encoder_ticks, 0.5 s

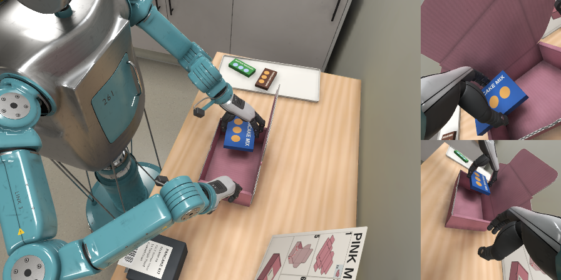R joints 58 52 -51 109 75 -65 -10, 491 -185 119, 1 1 -100, 56 83 2, 45, tips 15 17 124, 21 76 125, 4 77 125. L joints 47 11 -49 114 6 -109 55, 486 62 111, 2 2 -100, -99 -10 -2, 84, tips 16 0 124, 21 -98 125, 4 -98 125. Torso joints 302. Base. Camera 568 -504 848, -17 56 -81, 96 29 0
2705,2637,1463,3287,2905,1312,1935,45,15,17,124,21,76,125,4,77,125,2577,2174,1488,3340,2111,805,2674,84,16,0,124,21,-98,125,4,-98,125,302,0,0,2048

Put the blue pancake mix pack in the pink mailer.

2704,2638,1463,3287,2906,1313,1934,45,15,16,124,21,76,125,4,78,125,2601,2139,1344,3201,2119,944,2764,69,16,-12,125,20,-89,127,4,-96,125,302,0,0,2048
